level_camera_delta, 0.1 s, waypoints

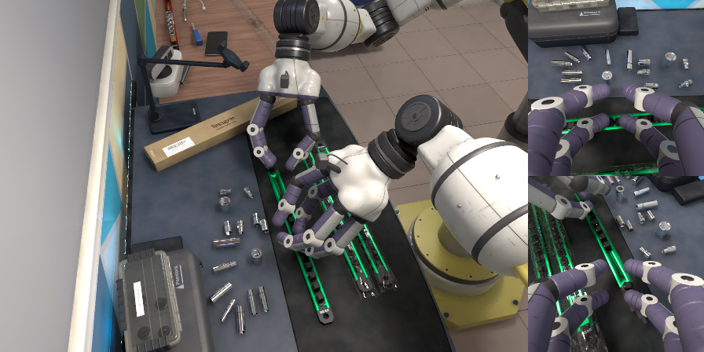R 26 731 695, -12 76 -63, -98 -1 17, 26, tips 29 -26 235, 29 26 235, -29 27 234, -29 -26 235. L 45 717 474, -66 74 -12, -16 2 99, 18, tips 29 22 235, 29 -22 234, -29 -24 235, -29 18 234. Camera 784, -2 75 66, 100 2 0

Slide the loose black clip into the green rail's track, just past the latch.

R505502482498498500499t500500500i500500500m500498500r500500500 L499514502502500500501t500500500i500500500m500502500r500508502
